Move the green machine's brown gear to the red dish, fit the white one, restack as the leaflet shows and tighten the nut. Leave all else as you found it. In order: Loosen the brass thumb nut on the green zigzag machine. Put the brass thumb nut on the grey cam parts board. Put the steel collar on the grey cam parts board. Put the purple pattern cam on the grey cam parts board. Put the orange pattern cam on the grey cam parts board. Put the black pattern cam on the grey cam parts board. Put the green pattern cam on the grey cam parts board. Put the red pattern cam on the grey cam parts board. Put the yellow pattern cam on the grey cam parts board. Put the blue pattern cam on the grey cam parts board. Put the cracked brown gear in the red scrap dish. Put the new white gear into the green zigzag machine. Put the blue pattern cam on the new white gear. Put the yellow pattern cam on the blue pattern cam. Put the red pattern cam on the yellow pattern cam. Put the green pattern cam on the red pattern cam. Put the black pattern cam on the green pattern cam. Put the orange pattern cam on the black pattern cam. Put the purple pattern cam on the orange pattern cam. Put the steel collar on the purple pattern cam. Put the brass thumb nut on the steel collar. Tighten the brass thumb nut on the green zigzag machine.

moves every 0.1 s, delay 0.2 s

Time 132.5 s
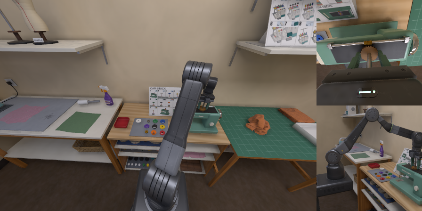C538 R594642417500600500600500495052e542544351

R499490499
R499479499
R499469499
R499464499
R499461499
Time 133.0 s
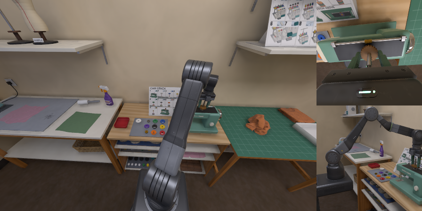C538 R594635417500600500600500495052e540542349

R499462499
R498467499
R497474500
R490483500
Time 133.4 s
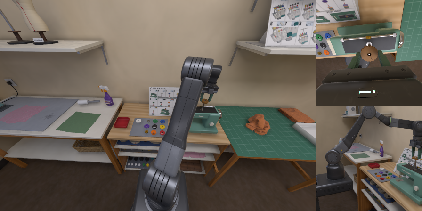C538 R594621417500600500600500495052e539539346

R482491500
R470497500
R459501501
R450506502
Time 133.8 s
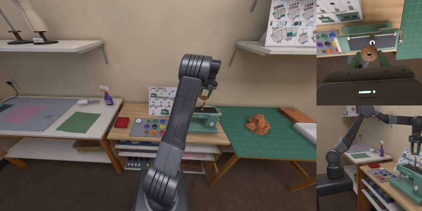C538 R588615418500600500600500495052e536536344

R447509502
R446512502
R446513502
R447514502
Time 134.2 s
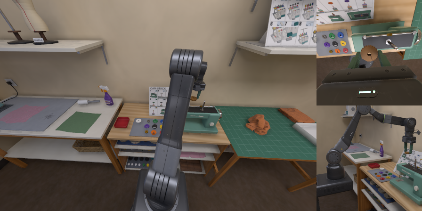C538 R567618419500600500600500495052e527531341

R447515502
R447515502
R447515502
R447515501
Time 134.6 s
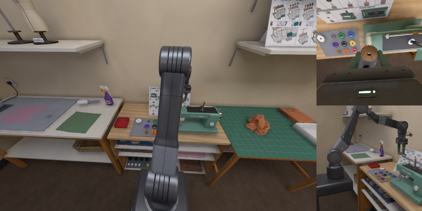C538 R542626420500600500600500495052e515529340

R447515502500500500500
R448514502
R448515502
R448515502
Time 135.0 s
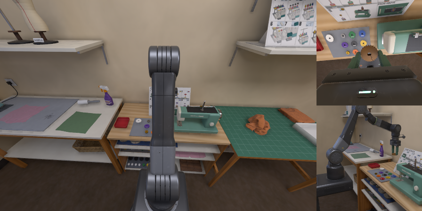C538 R519632421501600500600499495052e505529341

R447515502
R447515502
R448515502
R448515502
